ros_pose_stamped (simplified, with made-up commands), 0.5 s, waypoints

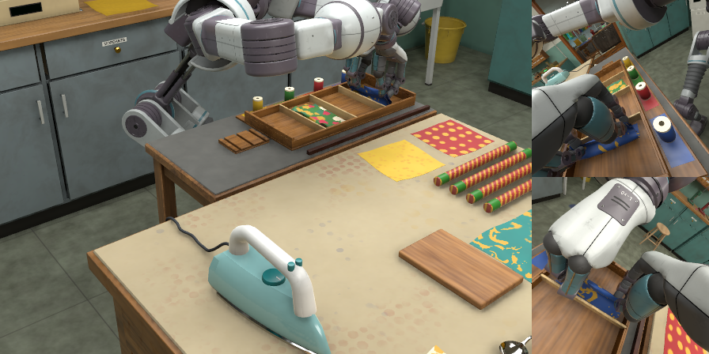R 584 -96 53, -8 -11 -99, 52 84 -13, 0, tips 22 53 150, 29 69 154, 6 65 152. L 490 -39 51, -13 -10 -99, 52 84 -15, 0, tips 21 -51 152, 32 -66 155, 6 -63 153. Base. Camera 762 -1879 808, -25 82 -51, 96 29 0
right_pose: {position: {x: 0.5841, y: -0.0959, z: 0.0534}, orientation: {x: -0.274, y: -0.959, z: 0.063, w: 0.022}}
right_gripper: {position: 0.0000}
right_thumb: {thumb_x: 0.0220, thumb_y: 0.0525, thumb_z: 0.1504}
right_index: {index_x: 0.0295, index_y: 0.0693, index_z: 0.1536}
right_middle: {middle_x: 0.0061, middle_y: 0.0650, middle_z: 0.1524}
left_pose: {position: {x: 0.4904, y: -0.0393, z: 0.0506}, orientation: {x: -0.274, y: -0.958, z: 0.065, w: 0.047}}
left_gripper: {position: 0.0000}
left_thumb: {thumb_x: 0.0208, thumb_y: -0.0510, thumb_z: 0.1519}
left_index: {index_x: 0.0318, index_y: -0.0656, index_z: 0.1547}
left_middle: {middle_x: 0.0058, middle_y: -0.0630, middle_z: 0.1533}
base: {forward: 0.0000, left: 0.0000, turn_left: 0.000}

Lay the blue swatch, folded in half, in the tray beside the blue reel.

right_pose: {position: {x: 0.5909, y: -0.0857, z: 0.0450}, orientation: {x: -0.274, y: -0.959, z: 0.063, w: 0.021}}
right_thumb: {thumb_x: 0.0240, thumb_y: 0.0675, thumb_z: 0.1444}
right_index: {index_x: 0.0290, index_y: 0.0564, index_z: 0.1485}
right_middle: {middle_x: 0.0067, middle_y: 0.0621, middle_z: 0.1507}
left_pose: {position: {x: 0.4970, y: -0.0306, z: 0.0441}, orientation: {x: -0.273, y: -0.959, z: 0.065, w: 0.047}}
left_thumb: {thumb_x: 0.0241, thumb_y: -0.0705, thumb_z: 0.1443}
left_index: {index_x: 0.0293, index_y: -0.0496, index_z: 0.1479}
left_middle: {middle_x: 0.0063, middle_y: -0.0576, middle_z: 0.1505}
base: {forward: 0.0001, left: 0.0002, turn_left: 0.000}
